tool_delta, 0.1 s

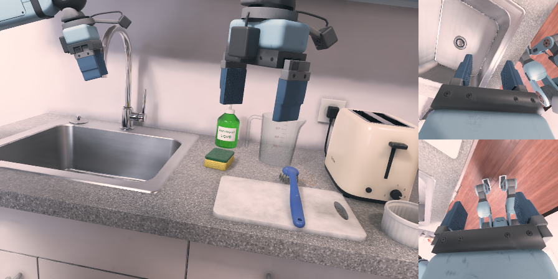R 72 66 417, 0 100 0, 59 0 -81, 94. L -262 85 748, 32 94 5, 11 1 -99, 58. Camera 1234, 3 29 96, 100 -10 0

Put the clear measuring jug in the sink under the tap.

R500500500 L519497527499509513500
